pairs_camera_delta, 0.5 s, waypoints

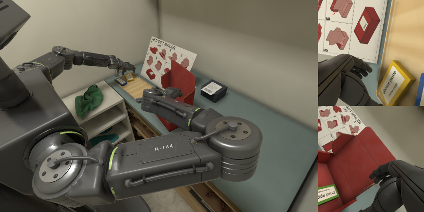R 58 -19 711, 29 48 83, 42 -84 34, 66, tips 13 0 104, 18 79 105, 3 78 106, -11 79 102, -23 80 90. L -233 -254 1208, -14 25 96, -94 28 -21, 72, tips 12 3 105, 18 -81 105, 3 -81 105, -10 -82 102, -22 -79 90. Base. Camera 1488, -6 -71 -70

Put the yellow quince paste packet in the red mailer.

R: position x=+0 y=+0 z=+0 thumb thumb_x=+0 thumb_y=+0 thumb_z=+0 index index_x=+0 index_y=+1 index_z=+0 middle middle_x=+0 middle_y=+0 middle_z=+0 ring ring_x=+0 ring_y=+0 ring_z=+0 little little_x=+0 little_y=+0 little_z=+0 | L: position x=+2 y=+31 z=+29 grip=-1 thumb thumb_x=+0 thumb_y=+0 thumb_z=+0 middle middle_x=+0 middle_y=+0 middle_z=+0 ring ring_x=+0 ring_y=+0 ring_z=+0 little little_x=-1 little_y=-3 little_z=-2 | base forward=+0 left=+0 turn_left=+0.0
